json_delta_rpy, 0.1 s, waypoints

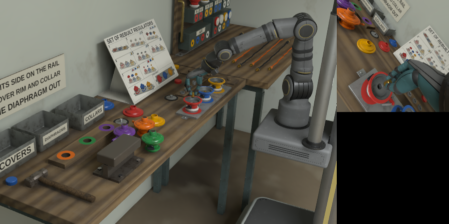R 438 196 91, 0 0 -100, 99 14 0, 5, tips 12 30 105, 21 46 106, 5 47 105. Base. Camera -239 1887 850, 38 -82 -42, -90 -44 4

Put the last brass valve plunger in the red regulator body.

{"arm": {"position": {"x": -0.6, "y": 1.0, "z": -5.8}, "rotation": {"roll": 0.1, "pitch": 0.1, "yaw": 0.1}, "grip": 0.00, "thumb": {"thumb_x": 1.9, "thumb_y": 11.9, "thumb_z": -3.9}, "index": {"index_x": -2.8, "index_y": -9.9, "index_z": -3.9}, "middle": {"middle_x": 0.0, "middle_y": -5.3, "middle_z": -3.1}}, "base": {"forward": -0.1, "left": -0.9, "turn_left": 0.0}}
